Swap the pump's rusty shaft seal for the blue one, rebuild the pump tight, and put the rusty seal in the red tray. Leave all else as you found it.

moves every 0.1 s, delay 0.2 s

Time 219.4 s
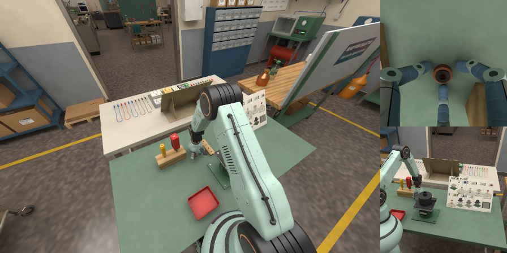C546 R508693370500600499401500484042t500471647i526515647m475514646e522555331

Rt500509496i487493494m513493494
Rt500515494i481489491m519489491
hold
Ri484492492
hold
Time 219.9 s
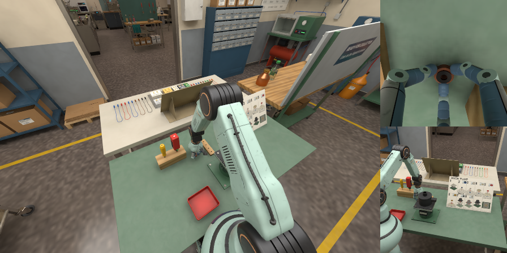C546 R508693370500600500401500484025t500480646i518510646m482510646e522555331

hold
R500493500
R500481500
R499470496
R497461487
R494463475
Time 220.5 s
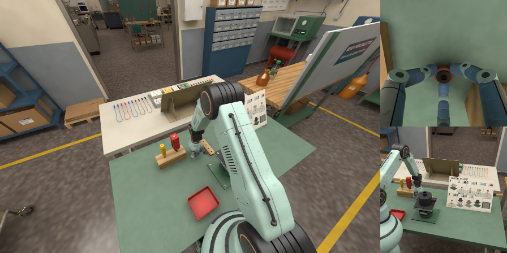C546 R508689370500600500401500484024t500480646i518509646m482510646e523552329

R490472462
R488480454
R488482452
R490489460
R493499473
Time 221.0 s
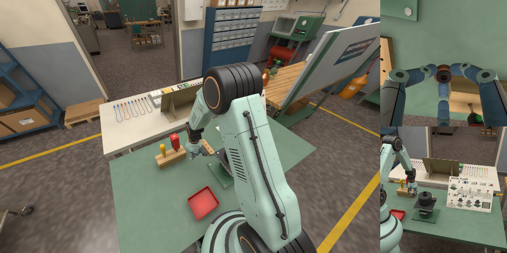C546 R505673354500600500401500484024t500480646i518509646m482510646e523535315

R496505487
Ri483493491
R500501499
hold
hold
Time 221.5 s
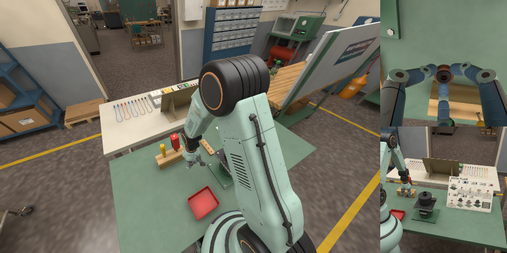C546 R502671342500600500401500484024t500480646i518510646m482510646e520530309

B497499500
B488495500
B476490500
B464485500
B454481501
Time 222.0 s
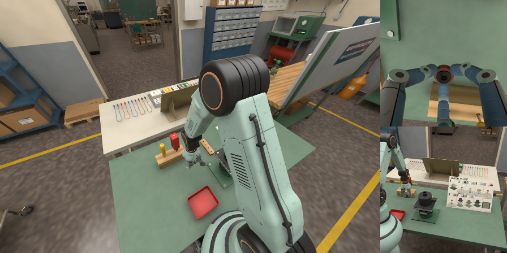C546 R502671341500600499401500484024t500480646i517510645m481510646e521530308

B447479501
B443477500
B443477500
B445478500
B450480501
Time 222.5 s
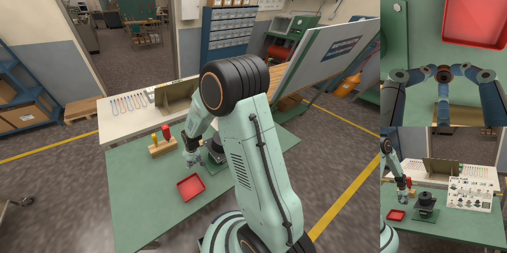C546 R502671341500600500401500484024t500480646i517510645m481510646e521530309

B459484501
B469488500
B480492500
hold
hold
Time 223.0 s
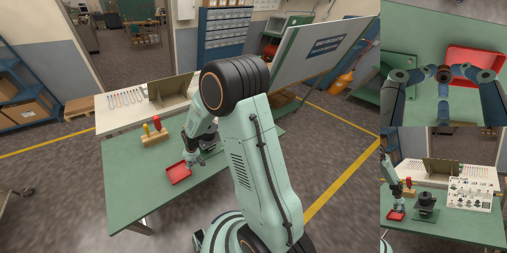C546 R501671342500600500401500484024t500480646i517510645m481510646e520530309

hold
hold
hold
hold
Ri484493492m518491490
